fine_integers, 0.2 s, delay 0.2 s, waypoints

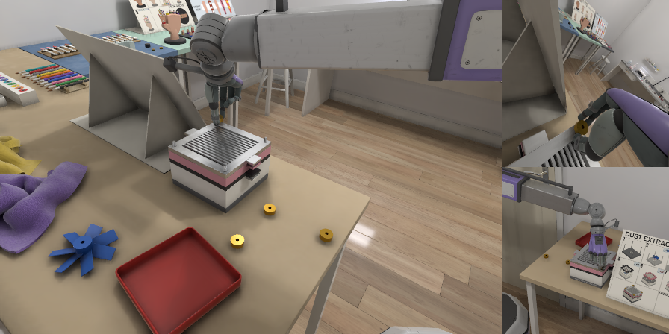R 797 -27 881, 0 -1 -100, 45 -90 0, 22, tips 15 26 122, 24 64 123, 7 62 123, -9 31 78, -18 32 70. Base. Camera 391 517 1216, 40 -71 -58, -85 -52 5
79715,-2749,88104,30532,7184,-36,2242,1521,2569,12156,2411,6397,12308,670,6224,12339,-884,3129,7847,-1828,3214,7044,0,0,0

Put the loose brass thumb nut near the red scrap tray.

79678,-2693,88163,30534,7186,-38,296,1672,4460,11603,2206,5161,12053,562,5368,11935,-884,3028,7450,-1674,3112,6686,-1,2,1
